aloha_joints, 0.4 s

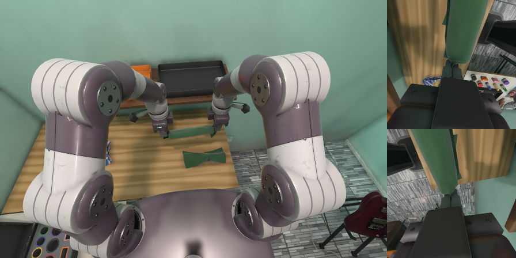R joints -7 5 35 100 1 40 -83, 404 -144 1082, 0 1 -100, 100 0 0, 6. L joints -18 13 24 104 -1 40 -71, 400 78 1082, -1 1 -100, -100 0 1, 6. Torso joints 807. Base. Head -6 56. Camera 13 -7 1671, 55 -5 -83, -10 -100 0
[-0.321, 0.223, 0.418, 1.808, -0.013, 0.700, -1.238, 0.06, -0.125, 0.085, 0.605, 1.743, 0.010, 0.701, -1.450, 0.06, 0.807, 0.000, 0.000, 0.000, -0.099, 0.980]

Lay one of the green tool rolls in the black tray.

[-0.321, 0.229, 0.425, 1.808, -0.013, 0.688, -1.239, 0.04, -0.126, 0.092, 0.610, 1.746, 0.011, 0.685, -1.449, 0.05, 0.849, 0.000, 0.000, 0.000, -0.097, 0.979]
